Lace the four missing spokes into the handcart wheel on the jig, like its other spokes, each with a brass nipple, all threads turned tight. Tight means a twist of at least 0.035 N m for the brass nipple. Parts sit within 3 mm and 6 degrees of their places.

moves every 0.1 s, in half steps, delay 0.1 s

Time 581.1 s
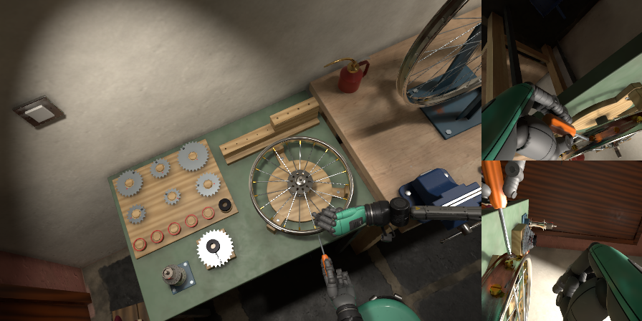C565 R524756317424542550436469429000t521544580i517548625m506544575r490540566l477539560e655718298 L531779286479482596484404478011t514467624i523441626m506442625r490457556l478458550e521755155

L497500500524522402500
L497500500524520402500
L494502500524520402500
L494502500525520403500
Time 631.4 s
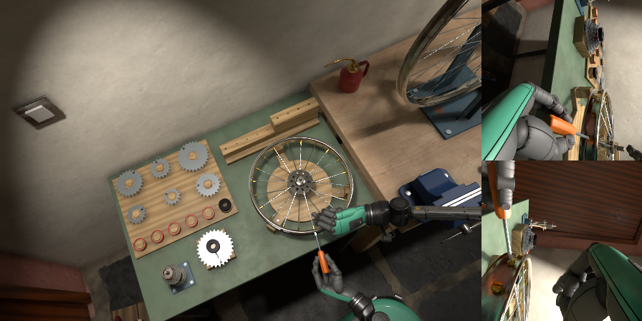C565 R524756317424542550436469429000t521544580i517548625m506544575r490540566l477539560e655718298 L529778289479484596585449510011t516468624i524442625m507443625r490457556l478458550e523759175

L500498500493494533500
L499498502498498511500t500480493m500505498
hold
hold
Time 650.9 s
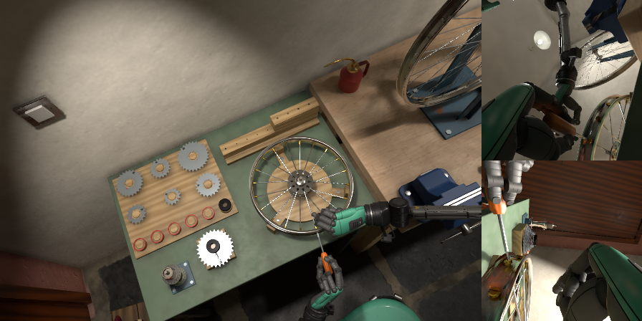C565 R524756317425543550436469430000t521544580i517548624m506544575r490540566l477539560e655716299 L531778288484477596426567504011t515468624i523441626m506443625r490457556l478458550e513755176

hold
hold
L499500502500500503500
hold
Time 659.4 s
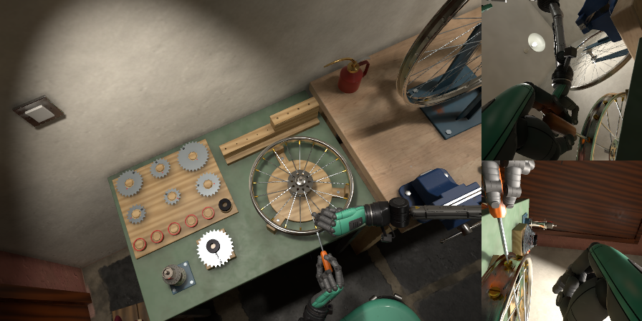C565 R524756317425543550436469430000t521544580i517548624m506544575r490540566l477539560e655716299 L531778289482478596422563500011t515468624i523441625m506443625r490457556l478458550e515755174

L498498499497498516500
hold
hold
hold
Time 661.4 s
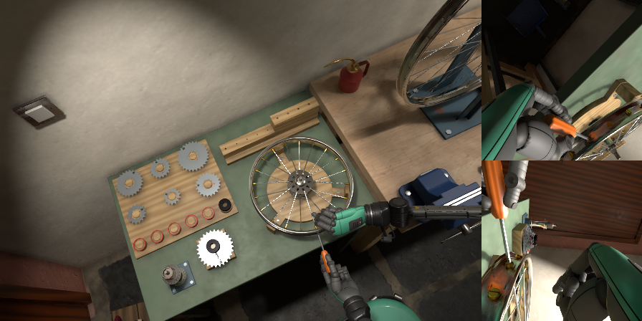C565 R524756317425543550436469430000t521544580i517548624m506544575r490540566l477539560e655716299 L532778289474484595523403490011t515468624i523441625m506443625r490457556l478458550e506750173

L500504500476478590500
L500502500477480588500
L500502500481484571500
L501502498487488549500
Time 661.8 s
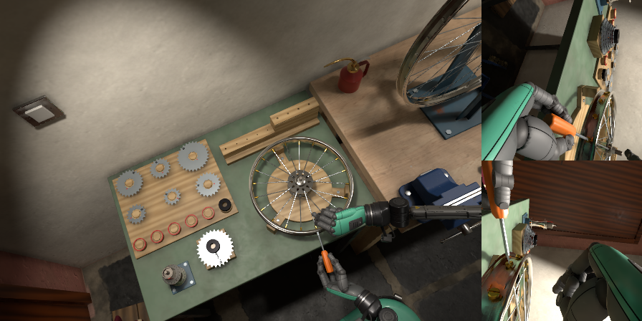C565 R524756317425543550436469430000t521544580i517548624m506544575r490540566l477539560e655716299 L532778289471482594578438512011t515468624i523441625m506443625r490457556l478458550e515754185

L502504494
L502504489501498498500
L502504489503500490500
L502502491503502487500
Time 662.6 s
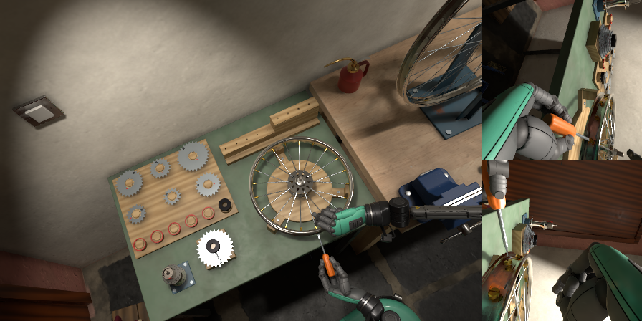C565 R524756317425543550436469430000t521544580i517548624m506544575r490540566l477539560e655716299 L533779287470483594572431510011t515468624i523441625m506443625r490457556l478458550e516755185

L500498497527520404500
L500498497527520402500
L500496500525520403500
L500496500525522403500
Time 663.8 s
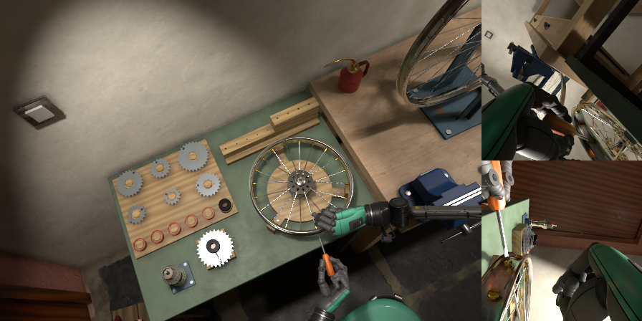C565 R524756317425543550436469430000t521544580i517548624m506544575r490540566l477539560e655716299 L532778287479484596404483476011t515468624i523441625m506443625r490457556l478458550e508749157

L494502500528524403500
L497502500524522410500
L499500502517516438500
L500500503509508468500
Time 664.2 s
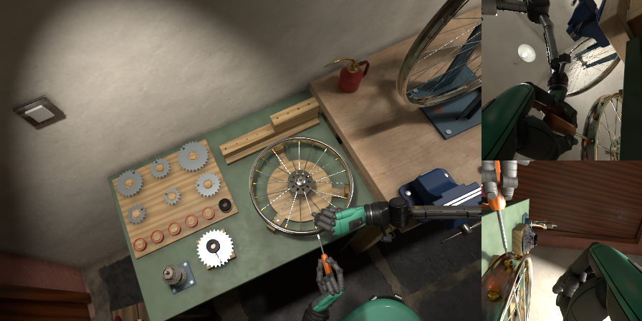C565 R524756317425543550436469430000t521544580i517548624m506544575r490540566l477539560e655716299 L531779286483479596419558498011t515468624i523441625m506443625r490457556l478458550e515755168

L500500503505502488500
hold
hold
hold
L502498504500498497500
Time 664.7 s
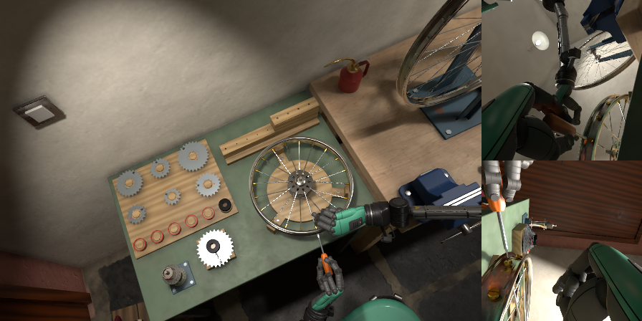C565 R524756317425543550436469430000t521544580i517548624m506544575r490540566l477539560e655716299 L531779287483477596424565502011t515468624i523441625m506443625r490457556l478458550e518757172

L503498505501498493500
L502500504
L502500501500500497500
hold
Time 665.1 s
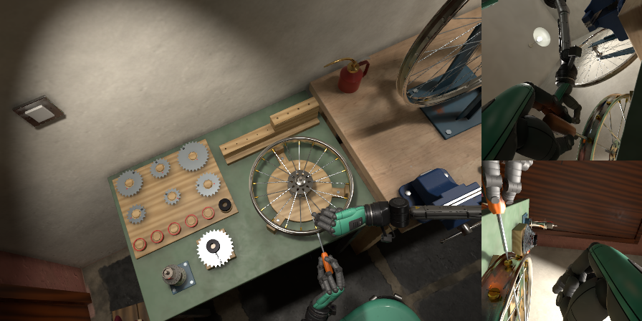C565 R524756317425543550436469430000t521544580i517548624m506544575r490540566l477539560e655716299 L531779288481477596426568501011t515468624i523441625m506443625r490457556l478458550e519757173

Lt504480493i498514494
L500498500
hold
hold
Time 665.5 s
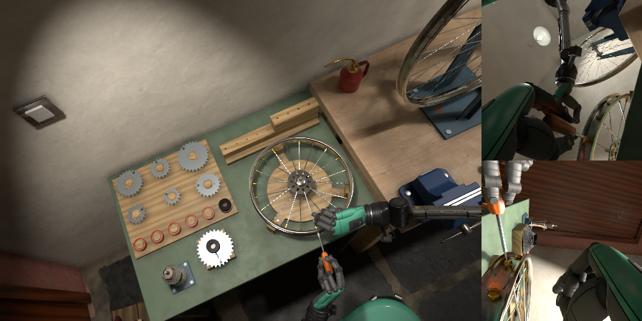C565 R524756317425543550436469430000t521544580i517548624m506544575r490540566l477539560e655716299 L532779288481478596427568501011t515468624i524442625m506443625r490457556l478458550e519757173

hold
hold
L498498499502498501500
hold
hold
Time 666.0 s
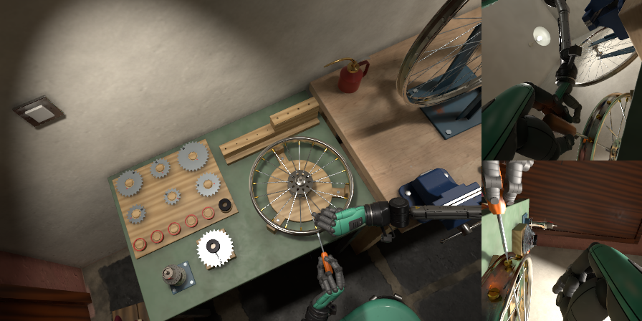C565 R524756317425543550436469430000t521544580i517548624m506544575r490540566l477539560e655716299 L531778288480477595427568501011t515468624i525442625m506443625r490457556l478458550e519757173

hold
L500500500500500497500
L499500502501500496500
hold
L500500503
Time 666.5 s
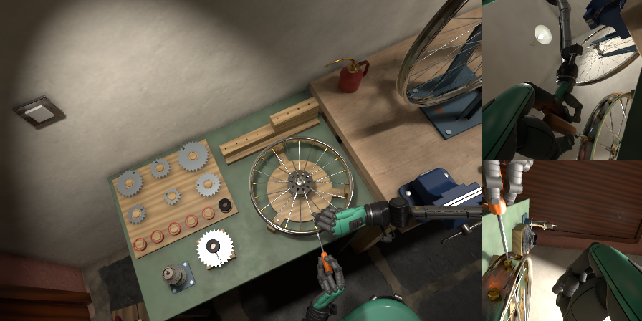C565 R524756317425543550436469430000t521544580i517548624m506544575r490540566l477539560e655716299 L531778288480477595428569502011t515468624i525442625m506443625r490457556l478458550e520757173

hold
hold
L500500500499500502500
hold
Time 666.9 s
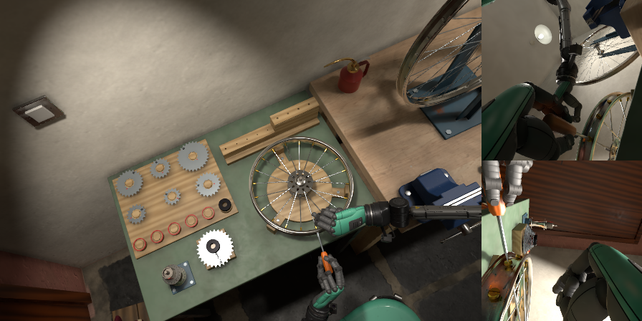C565 R524756317425543550436469430000t521544580i517548624m506544575r490540566l477539560e655716299 L531778288480477595428569501011t515468624i525442625m506443625r490457556l478458550e520758174

L500500503500500503500
L500498503
L499498502499500502500
L499498502499500504500
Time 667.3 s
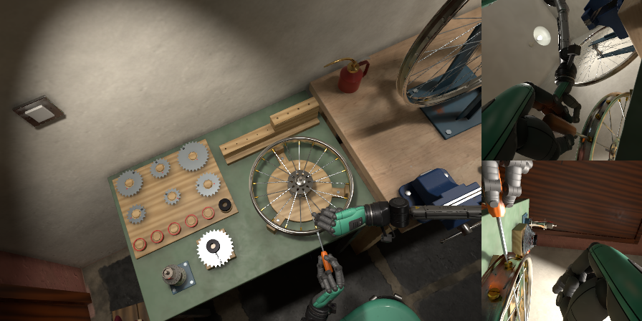C565 R524756317425543550436469430000t521544580i517548624m506544575r490540566l477539560e655716299 L531778289480477595427568501011t515468624i525442625m506443625r490457556l478458550e520757174

L499498502499498507500
L499498502498498509500
L499498502495496515500
L500498503495494522500
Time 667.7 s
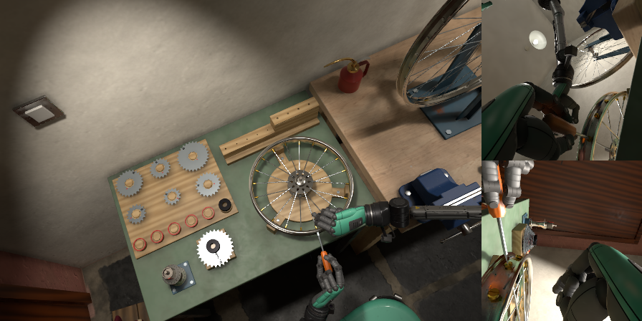C565 R524756317425543550436469430000t521544580i517548624m506544575r490540566l477539560e655716299 L531778289480477595423563499011t515468624i525442625m506443625r490457556l478458550e519757173

L500498503497496516500
hold
hold
hold
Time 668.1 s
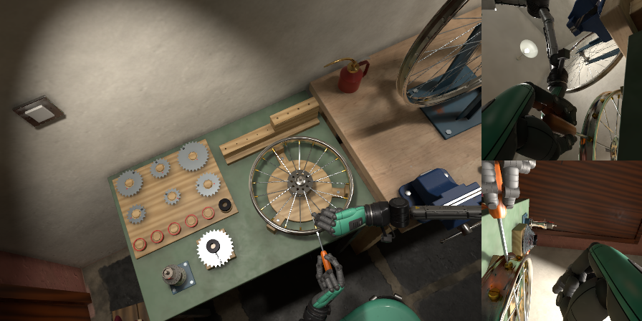C565 R524756317425543550436469430000t521544580i517548624m506544575r490540566l477539560e655716299 L531778289480477595417556496011t515468624i525442625m506443625r490457556l478458550e517756171

hold
L500500500502502491500
L500500500504504483500
L501500498504504480500
L500500497504504483500
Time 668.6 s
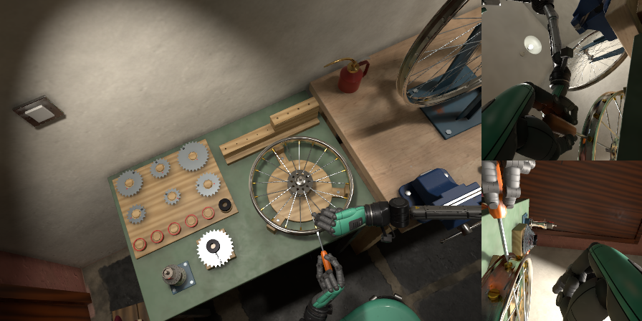C565 R524756317425543550436469430000t521544580i517548624m506544575r490540566l477539560e655716299 L531778289480477595420560498011t515468624i525442625m506443625r490457556l478458550e518757172

L500500497503502490500
hold
hold
L500500500500500497500
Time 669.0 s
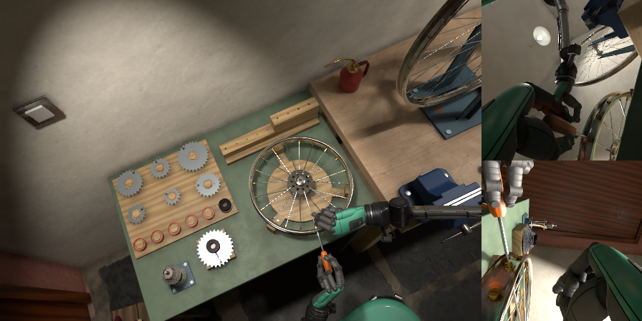C565 R524756317425543550436469430000t521544580i517548624m506544575r490540566l477539560e655716299 L531778288480477595427568501011t515468624i525442625m506443625r490457556l478458550e520757174

L500500500500502494500
hold
hold
hold
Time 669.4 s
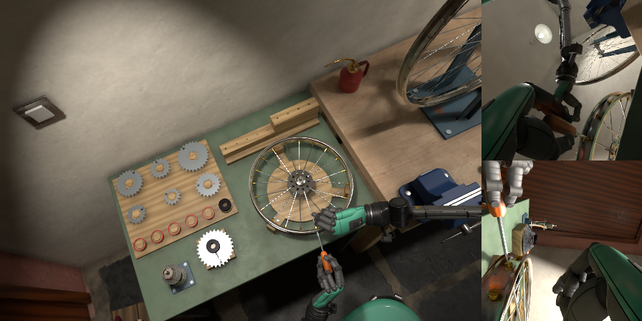C565 R524756317425543550436469430000t521544580i517548624m506544575r490540566l477539560e655716299 L531778288480477595428570502011t515468624i525442625m506443625r490457556l478458550e520758174

L500498503
L500500503500500503500
L502500501499498504500
Lt505480493
L499498502499500502500
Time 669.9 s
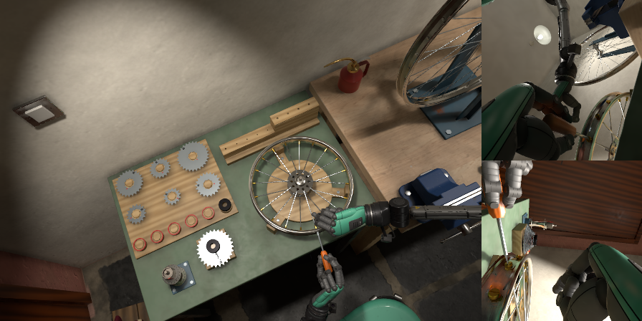C565 R524756317425543550436469430000t521544580i517548624m506544575r490540566l477539560e655716299 L531778289480477595427568501011t515468624i525442625m506443625r490457556l478458550e520757174

L499498502498500506500
L499498502498498511500e485494495
L497498503497496519500
L497498503495496522500
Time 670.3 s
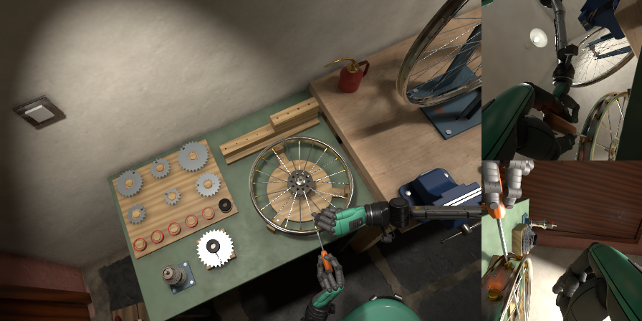C565 R524756317425543550436469430000t521544580i517548624m506544575r490540566l477539560e655716299 L531778289480478595424565499011t516468624i525441625m506443625r490457556l478458550e518757173

L499498502495496515500
L500498503
hold
hold
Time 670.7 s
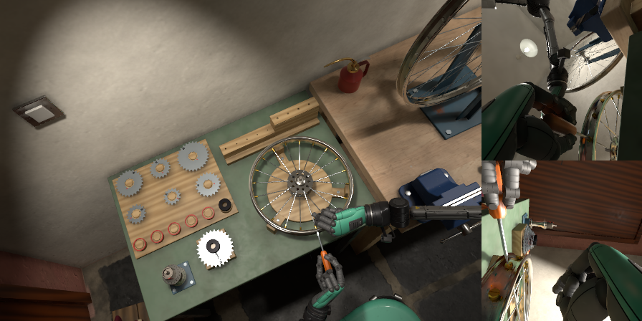C565 R524756317425543550436469430000t521544580i517548624m506544575r490540566l477539560e655716299 L531778289480478596418557496011t516468624i525441625m506443625r490457556l478458550e516756171

hold
L500500500502502491500
L498500499504504483500
L500500497505504478500
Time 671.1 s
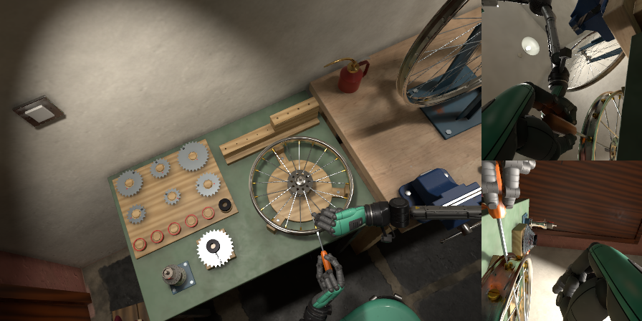C565 R524756317425543550436469430000t521544580i517548624m506544575r490540566l477539560e655716299 L531778289480478595420560497011t516468624i525441625m506443625r490457556l478458550e517756172

L500500497504504483500
L501500498503502490500
Lt503480493i496515494m500504498
hold
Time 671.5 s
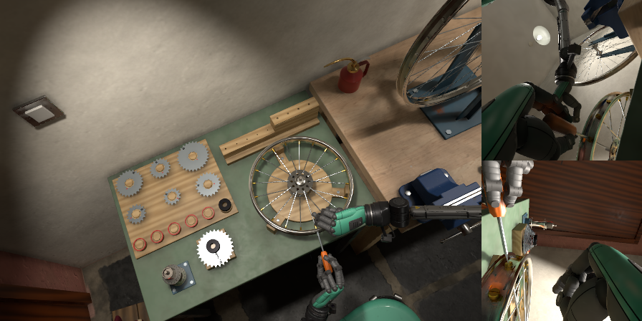C565 R524756317425543550436469430000t521544580i517548624m506544575r490540566l477539560e655716299 L531778288480477595427568501011t516468624i525441625m506443625r490457556l478458550e519757174

hold
L498498499498502499500
L498498499498502496500
hold
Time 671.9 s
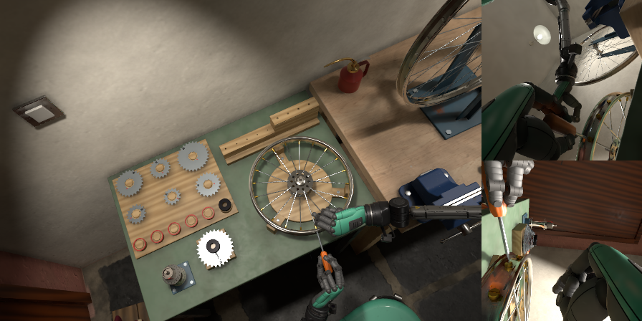C565 R524756317425543550436469430000t521544580i517548624m506544575r490540566l477539560e655716299 L531778288480478596428569501011t516468624i523441625m506443625r490457556l478458550e519757174

L500500503
hold
Lt502480493i498515494
L500500500500500503500
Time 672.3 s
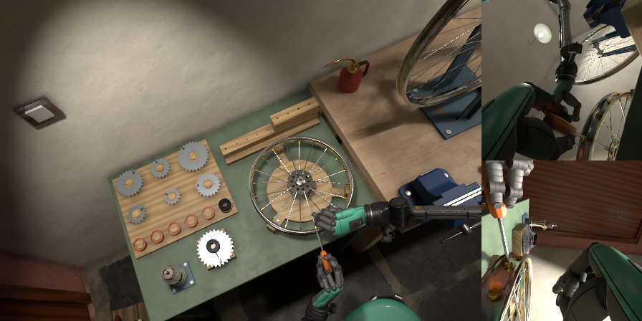C565 R524756317425543550436469430000t521544580i517548624m506544575r490540566l477539560e655716299 L531778289480478596428570501011t516468624i523441625m506443625r490457556l478458550e519757174

L500500500499500504500
hold
L500498500
L500498503499498504500
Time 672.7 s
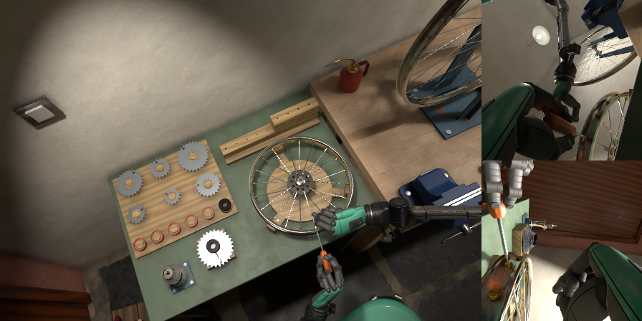C565 R524756317425543550436469430000t521544580i517548624m506544575r490540566l477539560e655716299 L531778289481478596427568501011t515468624i524441625m506443625r490457556l478458550e519757174

L500498503498496511500
L499498502496496520500
L500498500495496522500
L500498500497496516500
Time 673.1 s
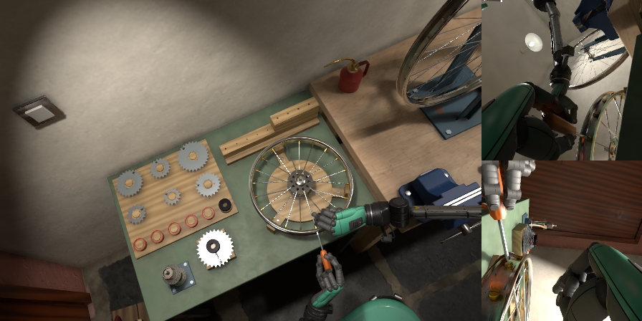C565 R524756317425543550436469430000t521544580i517548624m506544575r490540566l477539560e655716299 L531778289480478596421562498011t515468624i524441625m506443625r490457556l478458550e517756173

hold
L500500500
hold
hold
L500498500496496517500
